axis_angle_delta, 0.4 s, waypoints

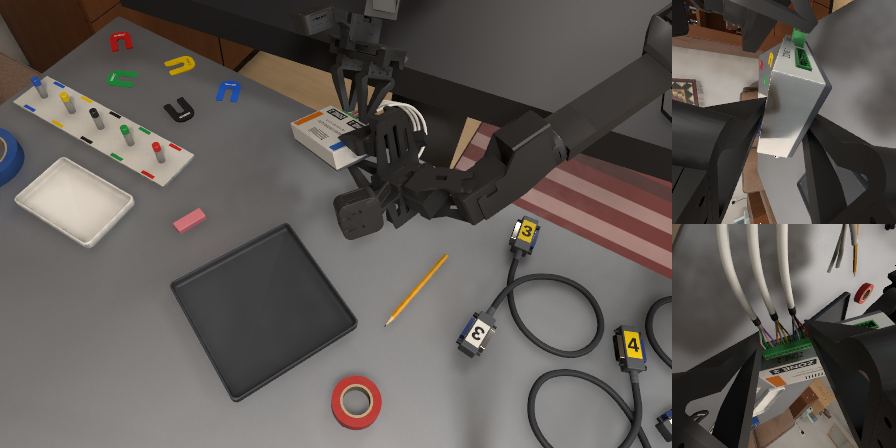R 332 -64 110, 60 11 -79, 51 71 49, 39. L 421 -43 139, -37 -83 -42, 24 36 -90, 30. Camera 857 100 689, -50 -17 -85, -38 92 4

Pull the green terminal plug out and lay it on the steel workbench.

right position: -0.4 0.6 0.2; rotation: 0.22 0.44 -0.87 10.6; gripper: 2.9
left position: -0.2 0.3 0.0; rotation: -0.24 0.07 0.97 1.9; gripper: 1.9
